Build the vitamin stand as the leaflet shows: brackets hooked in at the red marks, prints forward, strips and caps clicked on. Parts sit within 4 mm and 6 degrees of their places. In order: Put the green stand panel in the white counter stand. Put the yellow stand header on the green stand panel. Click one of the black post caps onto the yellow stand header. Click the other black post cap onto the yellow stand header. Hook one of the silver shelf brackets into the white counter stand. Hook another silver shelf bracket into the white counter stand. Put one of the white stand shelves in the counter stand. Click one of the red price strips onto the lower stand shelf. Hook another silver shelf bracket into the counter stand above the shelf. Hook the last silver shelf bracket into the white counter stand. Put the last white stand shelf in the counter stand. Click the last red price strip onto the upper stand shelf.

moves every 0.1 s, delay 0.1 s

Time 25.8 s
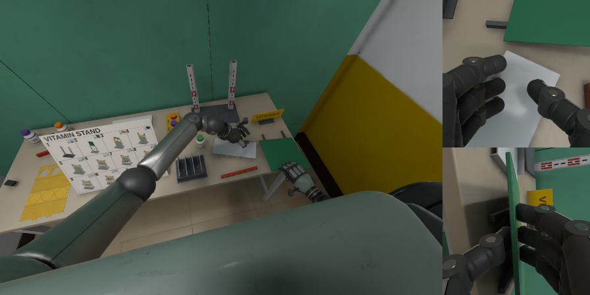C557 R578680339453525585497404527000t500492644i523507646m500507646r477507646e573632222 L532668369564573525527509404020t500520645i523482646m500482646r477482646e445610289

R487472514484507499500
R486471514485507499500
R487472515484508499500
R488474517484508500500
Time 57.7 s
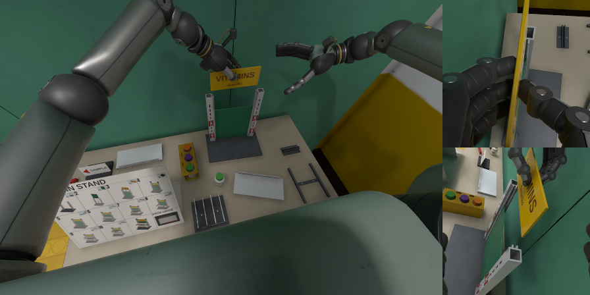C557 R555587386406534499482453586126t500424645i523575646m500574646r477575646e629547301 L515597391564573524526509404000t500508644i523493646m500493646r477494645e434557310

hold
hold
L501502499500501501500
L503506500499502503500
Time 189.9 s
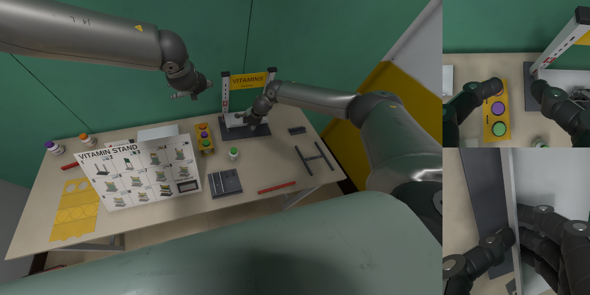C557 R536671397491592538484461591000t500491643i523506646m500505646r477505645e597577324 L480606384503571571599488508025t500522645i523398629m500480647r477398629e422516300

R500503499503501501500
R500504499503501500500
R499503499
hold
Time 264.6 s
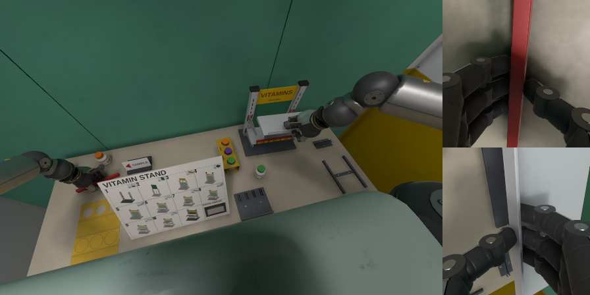C557 R572630354492588546484453587000t500492643i523507646m500506646r477506646e641554282 L354694323491598517544519412009t500515645i523487647m500488647r477489647e365574254

Lt500472484i500514494m500514493r500515493
L500500499t500464475i500520490m500520490r500521489
L500495499t500466477
L500489499t500466477i500520490m500520490
L501483499r500521490
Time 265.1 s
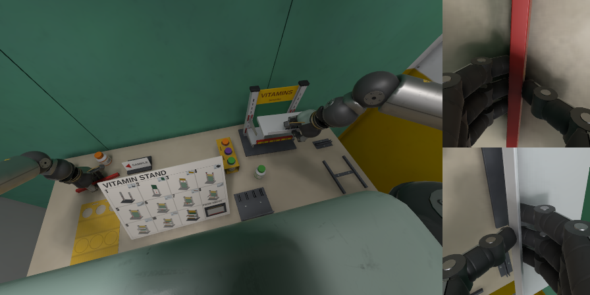C557 R572630354492588546484453587000t500492643i523507646m500506646r477506646e641554281 L354693323491598517544519412005t500512643i523488646m500489646r477490646e366574253

L501481498
L501483498
L500486499
L500493499
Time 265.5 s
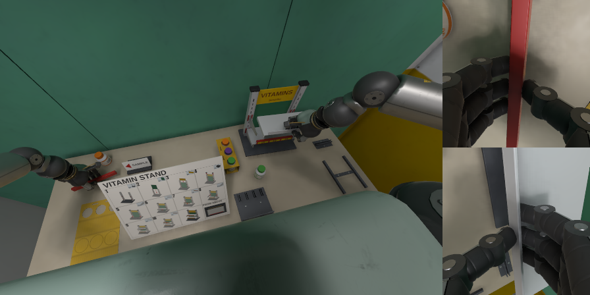C557 R572630354492588546484453587000t500492643i523507646m500506646r477506646e641554281 L354686323491598517544519412005t500512643i523489646m500489646r477490646e364570250

L500498499
hold
hold
R499503504 L504497500500503500500
R498509511 L509494502500507499500
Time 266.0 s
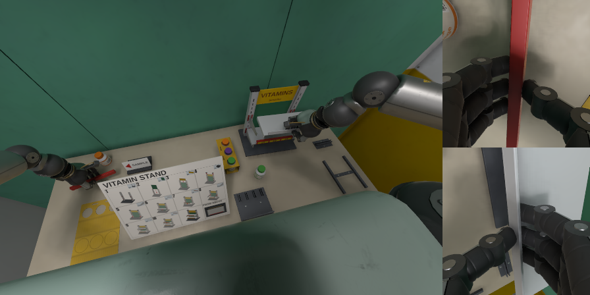C557 R572630354492588546484453587000t500492643i523507646m500506646r477506646e641554281 L354685323491598517544519412005t500512643i523489646m500489646r477490646e363569250

R497517520 L515491504499512499500
R495523525501500500500 L520489506499517499500
R496520521 L523488507499519499500
R497512514e493506514 L523487507500519499500e502492509
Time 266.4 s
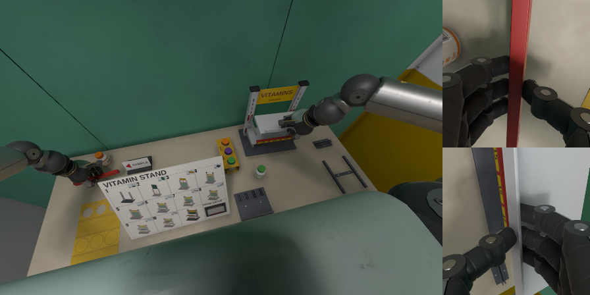C557 R570637362492588546484453587000t500492643i523507646m500506646r477506646e638558288 L360682325496598517528518406005t500512643i523489646m500489646r477490646e363568251

R499504506 L523487506500518499500
L523487505500519499500
L524488505500519498500
Ri500480489m500477486r500477486 L525489506499519498500
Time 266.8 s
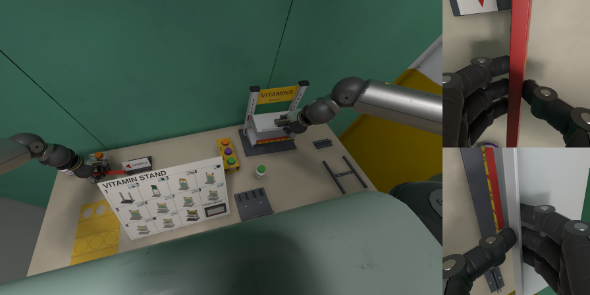C557 R569641366492588547484453587000t500492643i523507646m500506646r477506646e636559291 L372676328503598517496517402005t500512643i523489646m500489646r477490646e363564253

L524489506499519499500
L523490506500518499500
L524490505500519499500
L524490505500519500500
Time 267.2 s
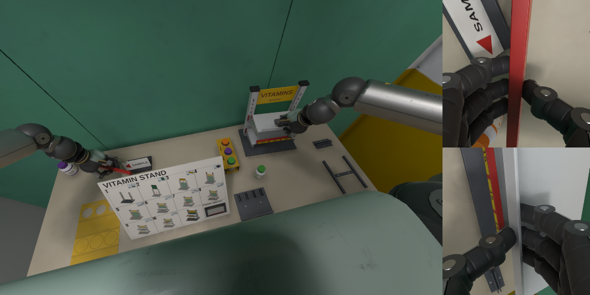C557 R569641366492588547484453587000t500492643i523507646m500506646r477506646e636559291 L381672331509599515472517405005t500512643i523489646m500489646r477490646e364563256

L524490504500518500500
L525490504500519499500e506495515
L524491504500519499500t500467478m500521490e507492516
L525492504500519500500
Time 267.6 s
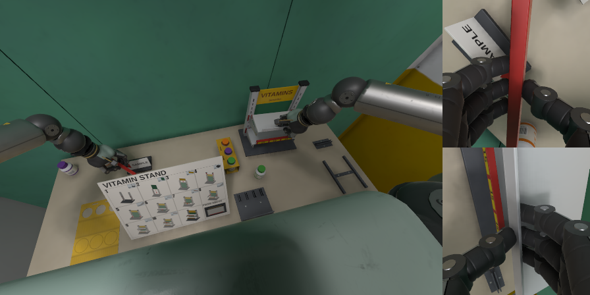C557 R569641366492588547484453587000t500492643i523507646m500506646r477506646e636559291 L392668333513598511446517417005t500512643i523489646m500489646r477490646e366561261

L525492504500518500500
L524492504500518500500
L524492504500519500500
Rt500527484 L525493503500519500500
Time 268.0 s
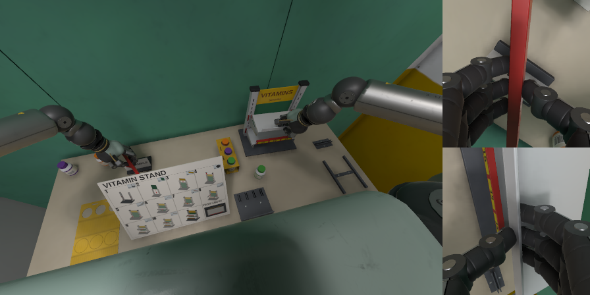C557 R569641366492588547484453587000t500492643i523507646m500506646r477506646e636559290 L403665336516598507425517436005t500512643i523489646m500489646r477490646e369559268

L525493503500519500500
L524493502500518500500
L524493502500518500500
L524493502500518500500
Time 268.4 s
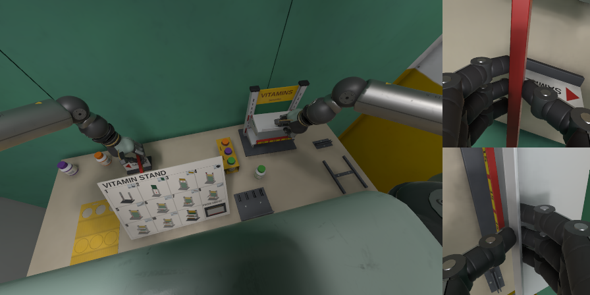C557 R569641366492588547484453587000t500492643i523507646m500506646r477506646e636559290 L414662337518598502410517460005t500512643i523489646m500489646r477490646e374557275

L524493502500519500500
L523494502499519500500e518493520
L524494503499519500500e520493521
Re499500502 L524493503500518500500e520494520
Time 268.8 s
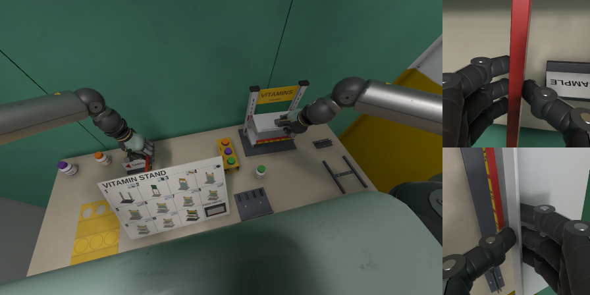C557 R569641366492588547484453587000t500492643i523507646m500506646r477506646e636559290 L424659339517598496402517488005t500512643i523489646m500489646r477490646e380555282

L523493502500518500500
L522493501500519500500
L521495500500519500500
L522493502500519500500
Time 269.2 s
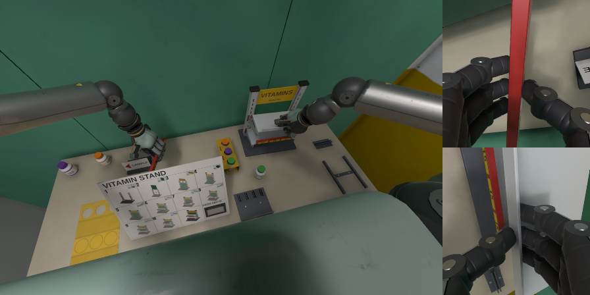C557 R569641366492588547484453587000t500492643i523507646m500506646r477506646e636559290 L435657340515598491403517516005t500512643i523489646m500489646r477490646e388552290

L522493502500518500500
L522493502500518500500
L520492502500519499500
L520492502500519499500
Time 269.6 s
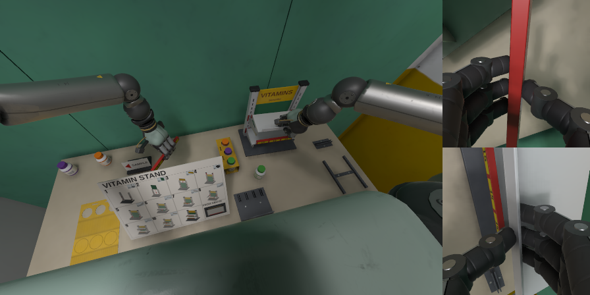C557 R569641366492588547484453587000t500492643i523507646m500506646r477506646e636559290 L444654341512598487411517542005t500512643i523489646m500489646r477490646e396550296

L520492502500519499500
L520492502500518499500e524489513
L519492502501518499500e526489511
L519492502501519499500e526493510
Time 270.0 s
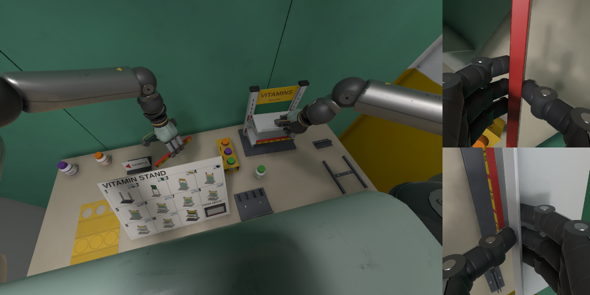C557 R569641366492588547484453587000t500492643i523507646m500506646r477506646e636559290 L454651343510598483427518566005t500512643i523489646m500489646r477490646e406546302

L519491502500519499500
L519489503501519499500
Rm500476485 L518491502501518499500
L518491503501519499500
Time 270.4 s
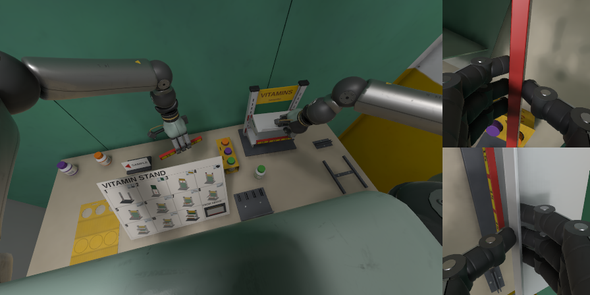C557 R569641366492588547484453587000t500492643i523507646m500506646r477506646e636559290 L462647345506598482450519584005t500512643i523489646m500489646r477490646e415542305

L518491503501519499500
L517490502501518499500
L513492502500513499500
L508495501500509499500
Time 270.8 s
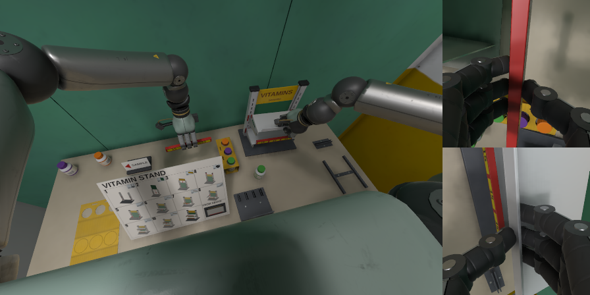C557 R569641366492588547484453587000t500492643i523507646m500506646r477506646e636559290 L470644347502598482475518595005t500512643i523489646m500489646r477490646e425538308

L503497499t500467479r500522489
hold
hold
L499499498501501500500
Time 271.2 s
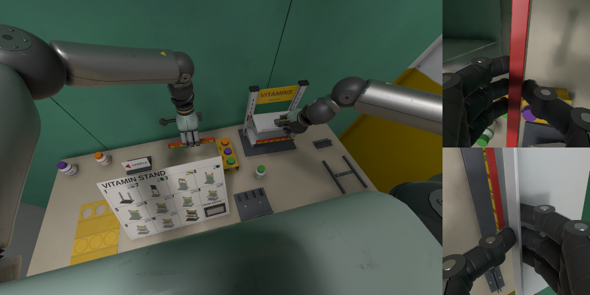C557 R569641366492588547484453587000t500492643i523507646m500506646r477506646e635559290 L472642347501598481483519597005t500512644i523489646m500489646r477490646e428537308

hold
L499499499500500500500
hold
L499499498
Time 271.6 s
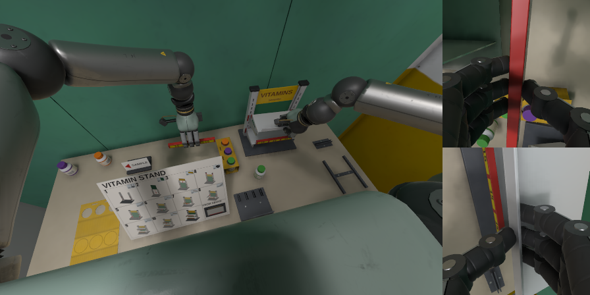C557 R569641366492588547484453587000t500492643i523507646m500506646r477506646e636559290 L472642347501598482484518597005t500512644i523489646m500489646r477490646e428537308

Rt500527485i500479488
hold
R498498498 L498499498
hold
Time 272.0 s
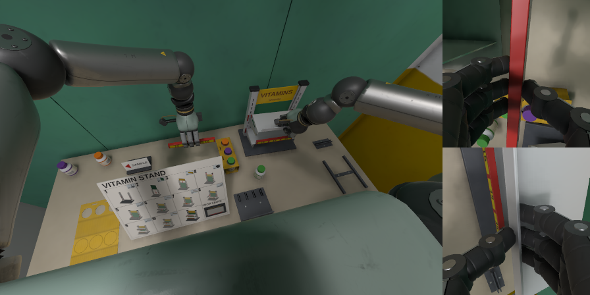C557 R569641366492588547484453587000t500491643i523506646m500506646r477505646e636559290 L472642347501598482484518597005t500512644i523489646m500489646r477490646e428537308

R498498498
L499499498
hold
hold
R498499503499500499500
